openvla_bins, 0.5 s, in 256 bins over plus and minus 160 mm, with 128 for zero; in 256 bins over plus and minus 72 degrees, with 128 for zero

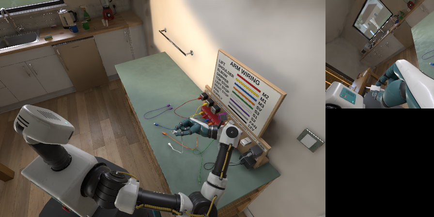R 63 101 767, -92 36 -16, -37 -62 69, 1, tips 15 35 125, 16 57 126, 7 45 62, -10 43 55, -22 42 50. Base. Camera 1039, -6 -69 -72

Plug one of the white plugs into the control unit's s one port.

123 78 76 128 128 128 1 128 131 126 129 124 126 128 128 128 128 128 129 128 128 128 128 128 128
